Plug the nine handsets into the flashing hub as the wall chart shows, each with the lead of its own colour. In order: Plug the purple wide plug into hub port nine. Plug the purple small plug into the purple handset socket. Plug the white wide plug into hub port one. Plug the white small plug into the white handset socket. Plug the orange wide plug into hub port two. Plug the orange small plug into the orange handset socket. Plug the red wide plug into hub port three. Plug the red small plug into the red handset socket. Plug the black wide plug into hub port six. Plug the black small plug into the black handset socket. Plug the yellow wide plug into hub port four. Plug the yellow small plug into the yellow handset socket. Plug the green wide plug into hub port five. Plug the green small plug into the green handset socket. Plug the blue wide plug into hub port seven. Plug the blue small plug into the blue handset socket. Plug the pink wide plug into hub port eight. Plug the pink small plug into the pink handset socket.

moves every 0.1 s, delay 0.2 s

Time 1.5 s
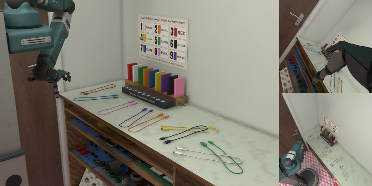C519 R404633655509588546527453584096t515488623i521606624m504606625e412537667

hold
Rm500498500
Ri498500500m500481499
Ri496500500m500456485
Ri495500500m501444462
Ri496500500m502457456
Rm502480467
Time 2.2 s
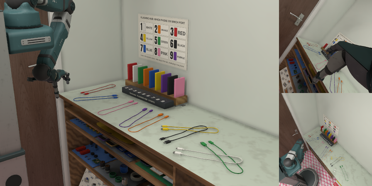C519 R404633655509588546527454584087t515488623i519605624m504575619e412537667

hold
Rm501498493
Rm500500495
R500501500
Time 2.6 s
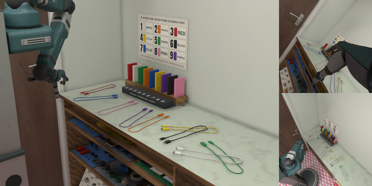C519 R404633655509588546527454584072t515488623i516605624m506544578e412537667

R500505500e500505500
R500510500e500510500
R500514500e500515500
R500518500e500519500
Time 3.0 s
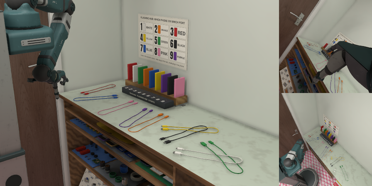C519 R404635655509588546527454584072t515488623i516605624m506544574e412538667

R500523500e500523500
R500527500e500526499
R500526500e500525499
R500522500e500522500
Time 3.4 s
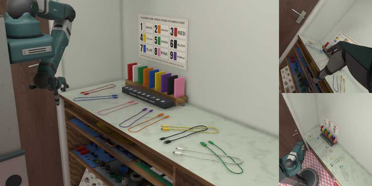C519 R404644656509588546527454584072t515488623i516605624m506544574e411546667

R500520500e500521500
R500522500e500522500
R500521500e500521500
R500521500e500521500
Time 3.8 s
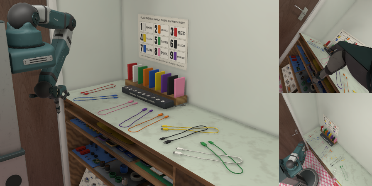C519 R404655656509588546527454584072t515488623i516605624m506544574e411559667

R500522500e500522500
R500521500e500521500
R500519500e500519500
R500518500e500518500
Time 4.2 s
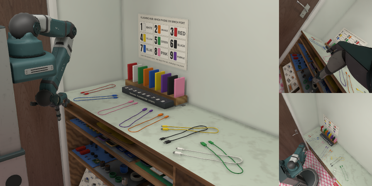C519 R404664656509588546527454584072t515488623i516605624m506544574e411566667

R500518499e500519500
R500519499e500520500
R500521500e500521500
R500521500e500521500
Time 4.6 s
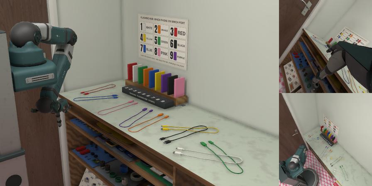C519 R404671655509588546527454584072t515488623i516605624m506544574e411574667

R500521500e500521500
R500521500e500521500
R500521500e500521500
R500520500e500520500
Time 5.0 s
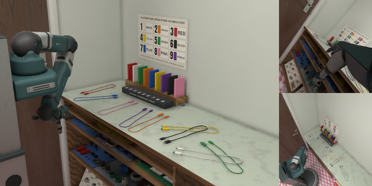C519 R404681655509588546527454584072t515488623i516605624m506544574e411583667

R500519500e500519500
R500517500e500517500
R500514500e501515501
R500510500e501511501
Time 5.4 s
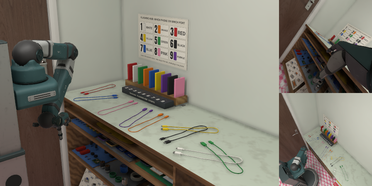C519 R404690655509588546527454584072t515488623i516605624m506544574e411594667

hold
hold
hold
hold
